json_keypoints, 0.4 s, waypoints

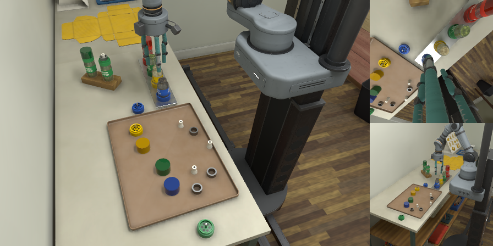R 411 -181 162, 0 -2 -100, -6 -100 2, 55. Base. Camera 588 718 766, -21 -67 -71, -95 31 0
{"arm": {"points": [411.1, -178.9, 281.6, 413.3, -143.3, 161.0, 408.8, -218.6, 162.3]}, "base": [0.0, 0.0, 0.000]}

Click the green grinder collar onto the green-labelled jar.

{"arm": {"points": [416.6, -31.3, 262.6, 418.0, 5.7, 142.3, 415.1, -69.8, 142.8]}, "base": [0.0, -0.1, 0.000]}
